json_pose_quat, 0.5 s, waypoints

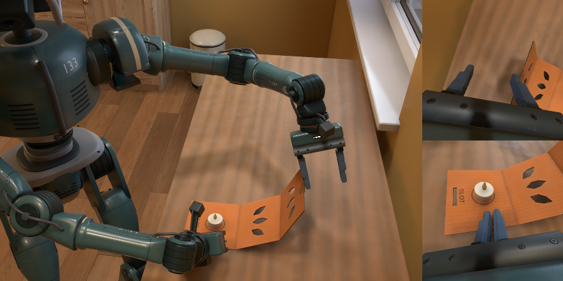R 439 217 859, -39 69 -61, 67 66 32, 6. L 556 442 1013, 48 -7 -87, -57 -78 -26, 69. Base. Camera 1033 -212 1717, -65 46 -61, 58 81 -1
{"right": {"position": [0.439, 0.217, 0.859], "rotation": [0.325, -0.282, -0.852, -0.297], "gripper": 0.006}, "left": {"position": [0.556, 0.442, 1.013], "rotation": [0.052, -0.910, 0.329, -0.246], "gripper": 0.069}, "base": [0.000, 0.000, 0.000]}

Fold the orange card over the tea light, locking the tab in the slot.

{"right": {"position": [0.439, 0.216, 0.849], "rotation": [0.319, -0.286, -0.855, -0.292], "gripper": 0.009}, "left": {"position": [0.492, 0.377, 1.045], "rotation": [0.069, -0.924, 0.328, -0.187], "gripper": 0.108}}
